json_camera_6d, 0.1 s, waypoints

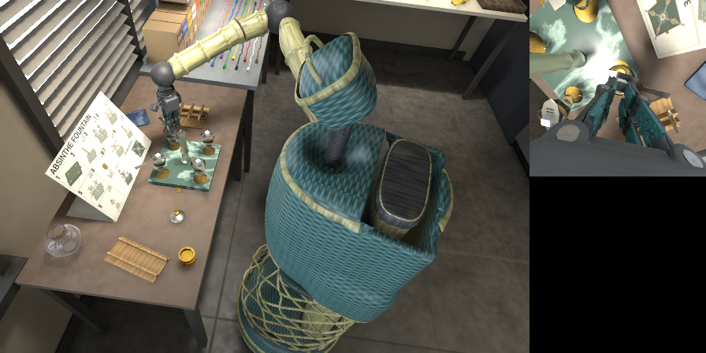R -383 -223 1355, -7 62 78, -62 -64 45, 16. Base. Camera 1869, 7 -62 -78
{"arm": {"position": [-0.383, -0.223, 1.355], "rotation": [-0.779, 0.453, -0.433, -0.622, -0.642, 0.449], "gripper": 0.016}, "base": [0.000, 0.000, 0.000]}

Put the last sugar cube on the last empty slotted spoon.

{"arm": {"position": [-0.383, -0.221, 1.358], "rotation": [-0.785, 0.448, -0.427, -0.614, -0.652, 0.445], "gripper": 0.013}, "base": [0.000, 0.000, -0.001]}
